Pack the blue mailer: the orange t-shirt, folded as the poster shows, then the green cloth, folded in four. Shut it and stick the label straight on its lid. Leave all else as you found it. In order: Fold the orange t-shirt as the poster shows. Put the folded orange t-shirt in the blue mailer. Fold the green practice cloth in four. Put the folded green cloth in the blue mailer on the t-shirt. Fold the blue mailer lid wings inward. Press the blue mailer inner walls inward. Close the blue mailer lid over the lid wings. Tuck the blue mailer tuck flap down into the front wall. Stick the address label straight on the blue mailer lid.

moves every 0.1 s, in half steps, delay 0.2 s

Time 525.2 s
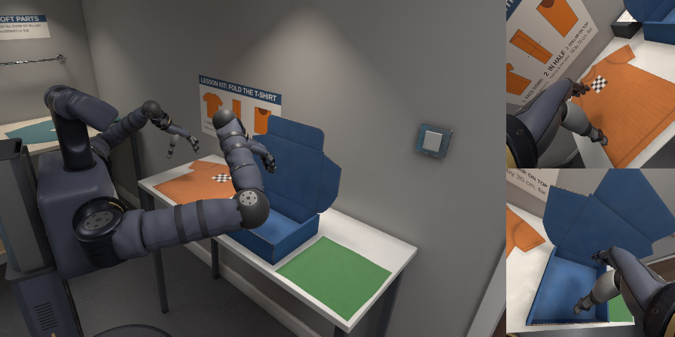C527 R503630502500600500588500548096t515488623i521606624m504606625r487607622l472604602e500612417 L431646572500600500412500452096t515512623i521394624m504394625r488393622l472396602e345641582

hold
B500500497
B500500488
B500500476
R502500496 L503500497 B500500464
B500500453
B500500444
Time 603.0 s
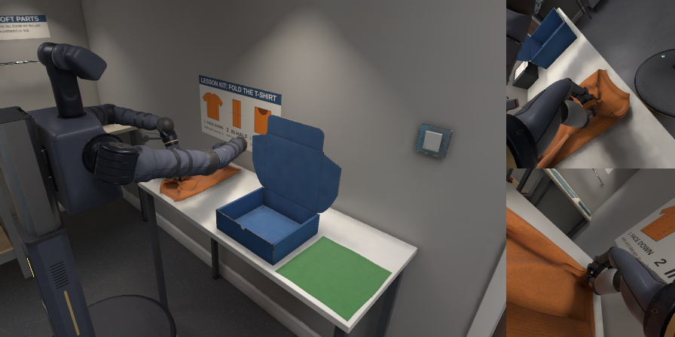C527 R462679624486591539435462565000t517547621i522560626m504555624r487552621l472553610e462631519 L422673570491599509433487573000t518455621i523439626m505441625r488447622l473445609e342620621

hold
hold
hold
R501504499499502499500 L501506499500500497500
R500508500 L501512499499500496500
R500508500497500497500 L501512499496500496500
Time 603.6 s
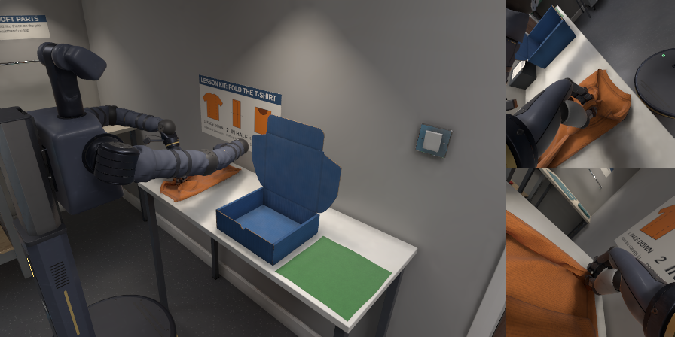C527 R462679624484590540435460565000t517547621i522560626m504555624r487552621l472553610e461631520 L423675570491599510433486573000t518455621i523439626m505441625r488447622l473445609e343621620

R499504501497500497500 L500510500495500494500
R500502500497500497500t499502499i499491497m500500499r500502500l500502500 L500506500492500491500t500484493i497516494m500508497r500498500l499498500
R501502499497500497500t498493502i499497499m500504501r500506501l501505500 L501502499489500491500t498500500i497506497m499502498r500493500l500494500
R503500497496500496500t498485503i500502499m500508501r501508500l500511500 L504498496489500491500t497514503i498498499m499495499r500493499l500492500
R505498493493500493500t498486503i500501499m500506501r500508500l500509500 L504498496488500489500t498514503i499499499m500497499r500492500
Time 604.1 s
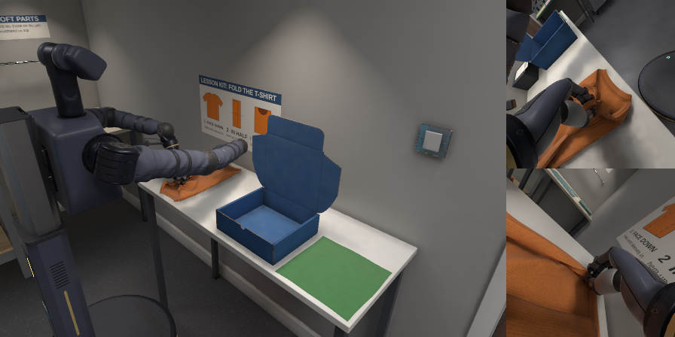C527 R462681624487592538434464566000t517546621i521560626m504555624r487553621l472554610e460631520 L423677569497600504433495574001t517456621i522439626m505441626r487446622l472444609e339624620

R508496490492500491500t499485502i500506500m500506500r500508500l501506499 L507498493486500488500t498518503i500493500m500492500r500491500l501493500
R510498491492500491500t499488501i500504500l500504500 L508498490486500488500t500510501m500495500l500493500
R512498489490500492500t500489501r500503500l500503500 L510498491486500488500t500504500m500496500
R513498488489500491500t500492501 L512498489486500488500i500499500m500499501
R515498487491500490500 L513498488486500488500
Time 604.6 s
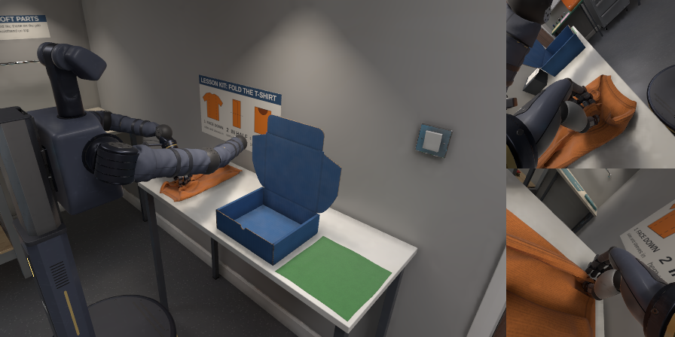C527 R465680622494595531432473568020t515529624i521564625m504564625r487565622l473565609e463628519 L426677567507599492433511574026t515475624i521434625m504433625r488434622l473433610e334628619

R513498485491500490500t500498500 L513496488486500488500
R512496484492500491500 L513496488491500490500
R511492485493500495500i500502500m500502500r500502500l500502500e518482490 L512492489493500493500e500502497
R511484485494504497500t500503500 L509484492496498496500
R511472485497508497500t500501500i500503500m500504500r500504500l500504500 L504476499499496499500t500501500i500499500m500499499r500498500l500498500
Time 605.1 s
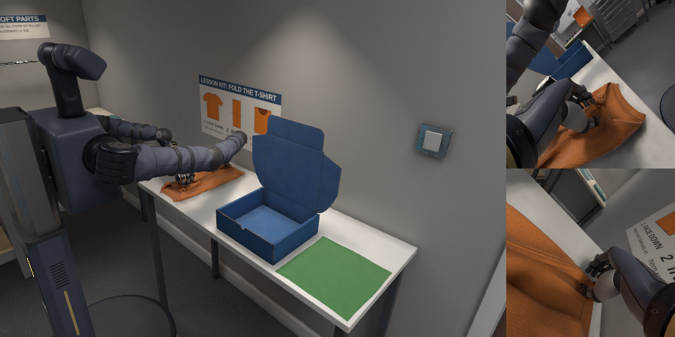C527 R469680618502597523430485570026t514524624i521565625m504564625r487565621l472567609e467624517 L430676563518597481435526572026t515474624i521433625m504433626r487433622l473431609e333632618

R511464479499514499500t500501500 L497464508503490503500
R510454475499520499500t500498500i500504500m500504500r500504500l500504500 L491454519505484506500t500503500i500497500m500497500r500496500l500496500
R509450468500526500500 L480450532505478506500i500497500
R509446465500530500500t500496500i500504500m500504500r500504500l500504500 L472448544505474506500t500504500i500496500m500496500r500496500l500496500
R510446461500532500500 L466450552505474509500m500497500r500498500
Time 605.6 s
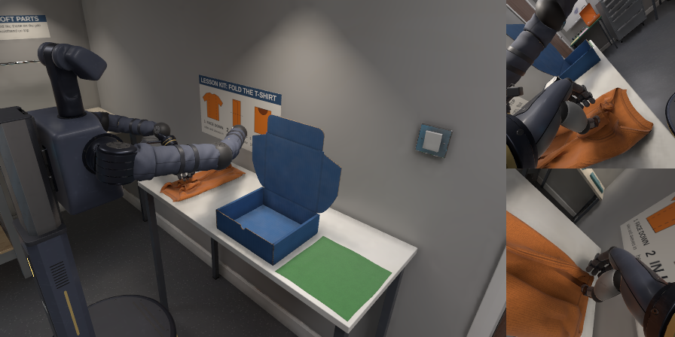C527 R472670612507598520440488579030t515524624i521569625m504569625r487570622l472572609e478617505 L429667566518597484428524565030t515475624i521431625m504431625r487430622l473428610e330625620

R508452461500530500500e532444446 L469456552505476509500
R504472475500518503500e517464471 L481474533504484504500
hold
hold
R501502501
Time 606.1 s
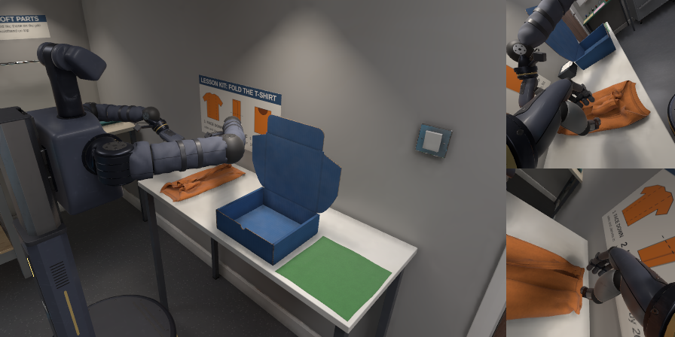C527 R474659603511598518460488591036t514521624i521572625m504573625r487573622l472575609e485607495 L422656578515598492415517550036t515479624i521428625m504428625r487427622l473425610e320617621

hold
hold
R499498499 L499498499
R500498500
hold
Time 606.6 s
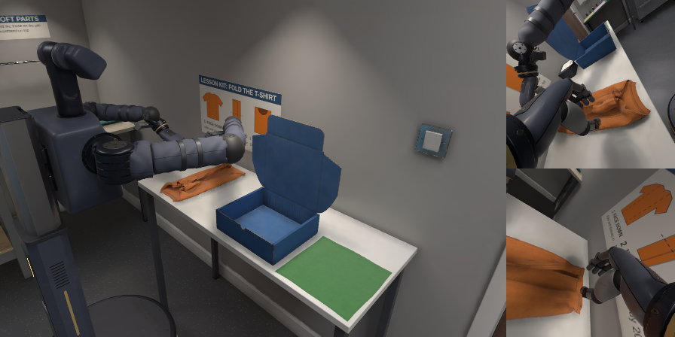C527 R474659603511598518460488591036t514521624i521572625m504573625r487573622l472575609e484607495 L422656577515599492416517551036t515479624i521428625m504428625r487427622l473425610e321618621

L499500499
hold
hold
Lt505498501i500495501m500499500
Lt528485498i501476499m500487503r500495501
Lt548465486i503454491m500461502r498475501l497492499
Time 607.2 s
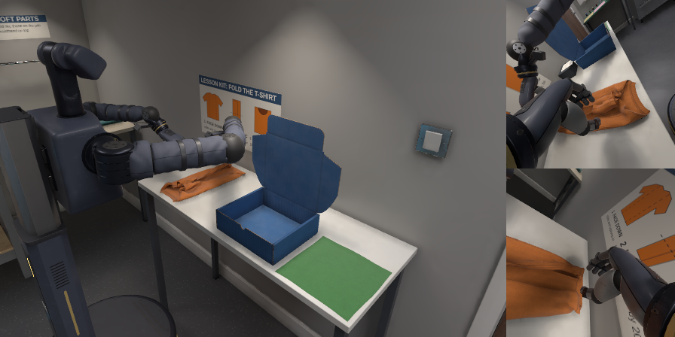C527 R474659603511598518460488591036t514521624i521572625m504573625r487573622l472575609e484607495 L422656577515599492416517551036t515479624i521428625m504428625r487427622l473425610e321618621

Lt548446469i505444479m500442492r497454495l493479495
Lt522438457i505454474m501440479r496442481l490464485
Lt495449462r497454476l491465481
Lt485469477i501489490l495477485
Lt489487490i500495495m500491491r499490491l498489491
